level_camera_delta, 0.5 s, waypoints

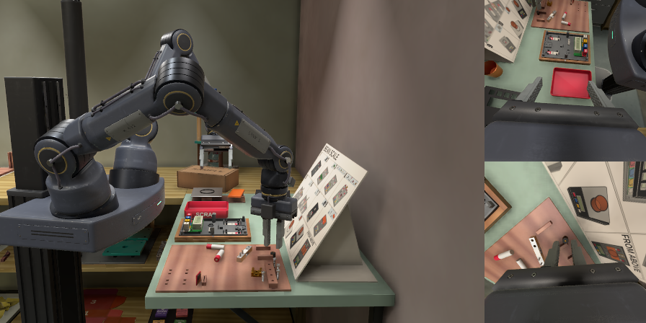R 83 400 953, 0 100 0, 88 0 -47, 23. L -92 284 1374, 3 71 -71, -100 0 -3, 90. Base. Camera 443, 0 19 98, 100 -1 0

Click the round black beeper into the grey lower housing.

R501526501 L500500500 B500500500
